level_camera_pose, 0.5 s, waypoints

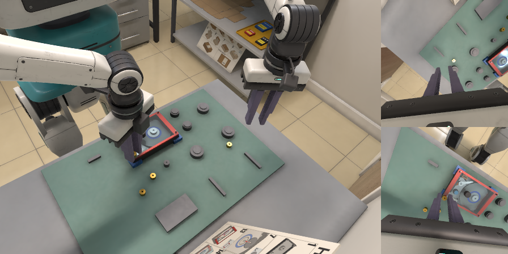R -95 579 370, 0 100 0, 49 0 87, 19. L 208 498 436, 0 100 0, -100 0 -5, 24. Base. Camera 634, 7 78 62, 100 -9 0
R476645343500600500549500587019 L552624359500600500400500495024 B500500500

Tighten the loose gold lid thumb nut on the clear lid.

R476645342500600500444500583019 L552625359 B499500500
